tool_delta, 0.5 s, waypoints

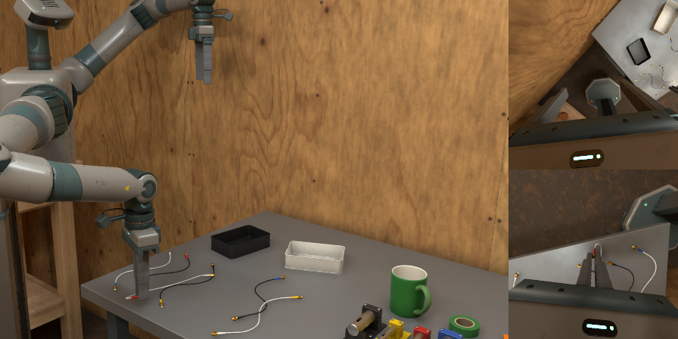R -252 598 1143, 0 100 0, -49 0 87, 8. L -163 162 1777, 0 100 0, 27 0 -96, 128. Camera 625, 0 25 97, 100 -1 0

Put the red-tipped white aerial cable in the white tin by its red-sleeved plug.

R385513331502498478492 L500500500
